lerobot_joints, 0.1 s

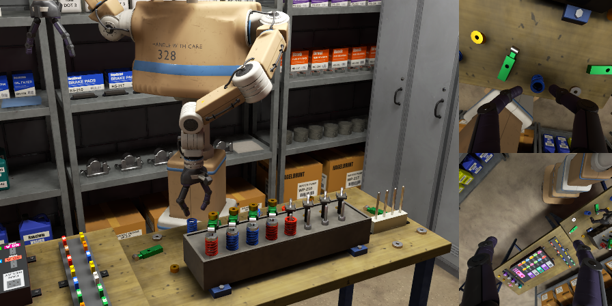R joints -12 146 31 111 -71 53 53, 311 -357 1362, 0 0 -100, 0 100 0, 126, tips 0 -74 146, 0 74 147. L joints 69 2 -116 77 -60 -15 -50, 316 93 890, -1 0 -100, 81 -59 -1, 44, tips 0 31 146, 0 -30 146. Torso joints 702. Base. Camera 1574 528 1582, -91 -23 -35, -25 97 0
{"right_j1.pos": -11.5, "right_j2.pos": 146.4, "right_j3.pos": 31.1, "right_j4.pos": 110.9, "right_j5.pos": -71.4, "right_j6.pos": 53.2, "right_j7.pos": 52.7, "right_grip.pos": 100, "right_thumb_x.pos": 0.0, "right_thumb_y.pos": -74.4, "right_thumb_z.pos": 146.1, "right_index_x.pos": 0.0, "right_index_y.pos": 73.6, "right_index_z.pos": 146.7, "left_j1.pos": 69.0, "left_j2.pos": 1.8, "left_j3.pos": -115.8, "left_j4.pos": 76.8, "left_j5.pos": -59.9, "left_j6.pos": -14.6, "left_j7.pos": -50.0, "left_grip.pos": 35, "left_thumb_x.pos": 0.0, "left_thumb_y.pos": 30.7, "left_thumb_z.pos": 145.6, "left_index_x.pos": 0.0, "left_index_y.pos": -29.8, "left_index_z.pos": 146.3, "t1.pos": 701.7, "forward.pos": 0.0, "left.pos": 0.0, "turn_left.pos": 0.0}

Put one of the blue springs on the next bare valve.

{"right_j1.pos": -11.6, "right_j2.pos": 146.5, "right_j3.pos": 31.1, "right_j4.pos": 110.8, "right_j5.pos": -71.4, "right_j6.pos": 53.2, "right_j7.pos": 52.8, "right_grip.pos": 100, "right_thumb_x.pos": 0.0, "right_thumb_y.pos": -74.4, "right_thumb_z.pos": 146.1, "right_index_x.pos": 0.0, "right_index_y.pos": 73.6, "right_index_z.pos": 146.8, "left_j1.pos": 66.5, "left_j2.pos": -1.3, "left_j3.pos": -116.7, "left_j4.pos": 72.0, "left_j5.pos": -58.2, "left_j6.pos": -14.8, "left_j7.pos": -51.2, "left_grip.pos": 35, "left_thumb_x.pos": 0.0, "left_thumb_y.pos": 30.8, "left_thumb_z.pos": 145.5, "left_index_x.pos": 0.0, "left_index_y.pos": -29.9, "left_index_z.pos": 146.2, "t1.pos": 701.7, "forward.pos": 0.0, "left.pos": -0.1, "turn_left.pos": 0.0}
